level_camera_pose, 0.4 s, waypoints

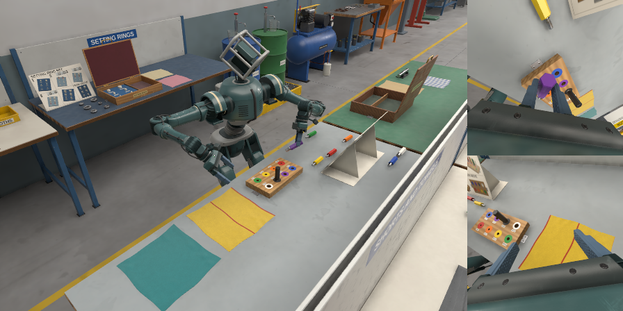R -45 854 1173, 73 68 -10, -14 1 -99, 110. L 329 930 1543, -17 92 -36, 4 -36 -93, 27. Base. Camera 1889, -2 54 84, 100 3 0
R489714543573568490486501401110 L582733636483592464504464407027 B500500500

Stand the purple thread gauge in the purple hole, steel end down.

R489713543573567490486501401110 L577730626502589455462459417001
